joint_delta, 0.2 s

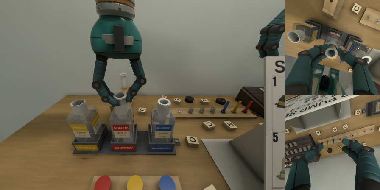R joints 89 87 -68 106 102 -90 -37, 442 -341 264, 1 1 -100, 23 97 1, 48, tips 0 -33 146, 12 32 147, -12 32 147. L joints 103 43 -85 108 -83 81 10, 391 50 172, -4 5 -100, 26 -96 -6, 17, tips 0 18 145, 12 -17 146, -12 -17 147. Torso joints 471. Base. Head 0 30. Camera 198 0 287, 87 0 -50, 0 -100 0

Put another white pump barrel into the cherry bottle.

Rt500500500i500500500m500500500 L499500500500500499500512t500508500i500491500m500492500 E499500
